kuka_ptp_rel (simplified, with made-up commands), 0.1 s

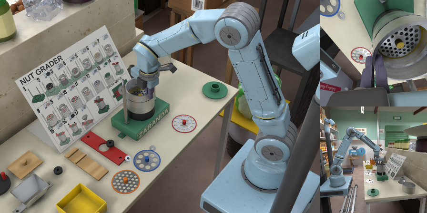R joints -16 21 -6 110 -12 58 -89, 503 86 161, 0 0 -100, 99 -15 0, 3. Torso joints 503. Base. Camera -158 844 1091, 45 -55 -70, -78 -63 0

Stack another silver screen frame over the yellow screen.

PTP_REL {A1 0.01, A2 0.15, A3 0.03, A4 0.11, A5 0.11, A6 -0.30, A7 0.09}
GRIP(0.0)
